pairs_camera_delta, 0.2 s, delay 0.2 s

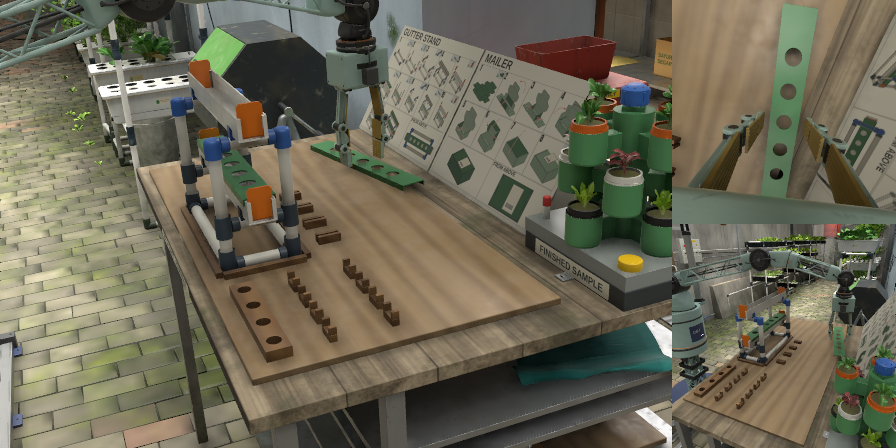R 62 -170 1856, 7 92 39, 85 -26 46, 78. Base. Camera 628, -7 -92 -39

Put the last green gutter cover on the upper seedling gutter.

position x=+1 y=+8 z=+3 rotation rx=+0.3 ry=+0.0 rz=-0.1 | base forward=+0 left=+0 turn_left=+0.0
